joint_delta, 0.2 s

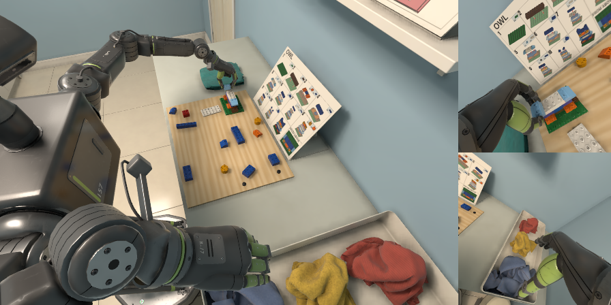R joints 3 124 27 128 -74 64 -128, 370 -260 414, 0 0 -100, 100 0 0, 96, tips 15 -12 123, 21 106 124, 4 106 125, -13 107 122, -28 104 102. L joints 64 79 -78 72 93 -39 -4, 500 576 114, 0 -1 -100, -100 -8 0, 26, tips 14 -24 124, 25 -64 125, 6 -65 125, -10 -42 56, -22 -42 51. Torso joints 436. Base. Camera 377 -349 820, 7 59 -80, 99 -16 -3

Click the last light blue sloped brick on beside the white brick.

L493473509438523500459485t504468488i497516494m499514494r500500500l500500500 B500500500
